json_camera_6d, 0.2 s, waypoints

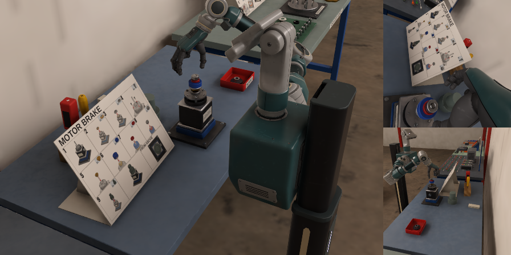R -4 -205 1659, 1 83 56, -90 25 -36, 72, tips 14 3 124, 24 90 125, 7 91 125, -10 40 66, -21 39 60. Base. Camera 1803, -2 -82 -57
{"arm": {"position": [-0.004, -0.205, 1.659], "rotation": [0.437, 0.502, -0.747, -0.899, 0.255, -0.355], "gripper": 0.072, "thumb": [0.014, 0.003, 0.124], "index": [0.024, 0.090, 0.125], "middle": [0.007, 0.091, 0.125], "ring": [-0.010, 0.040, 0.066], "little": [-0.021, 0.039, 0.060]}, "base": [0.000, 0.000, 0.000]}

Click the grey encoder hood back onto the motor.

{"arm": {"position": [-0.043, -0.202, 1.680], "rotation": [0.460, 0.500, -0.734, -0.888, 0.271, -0.372], "gripper": 0.072, "thumb": [0.014, 0.003, 0.124], "index": [0.024, 0.090, 0.125], "middle": [0.006, 0.091, 0.125], "ring": [-0.010, 0.040, 0.066], "little": [-0.021, 0.039, 0.060]}, "base": [0.000, 0.000, 0.000]}
